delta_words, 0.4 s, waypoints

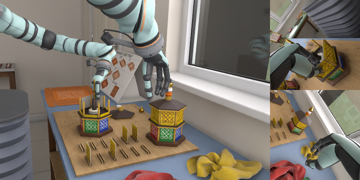R 52 145 554, 0 100 0, 64 0 77, 23, tips 13 21 105, 18 57 105, 3 57 105. L -149 276 953, -2 100 -1, 8 1 100, 4, tips 12 -28 105, 17 -43 106, 3 -46 105. Base. Camera 415, 1 25 97, 100 -3 0

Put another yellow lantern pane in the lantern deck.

R right 0t500500499i500501500m500501500 L right 21 up 34 away 3 ccw 14 open 19t500506500i500487500m500489500 B500500500
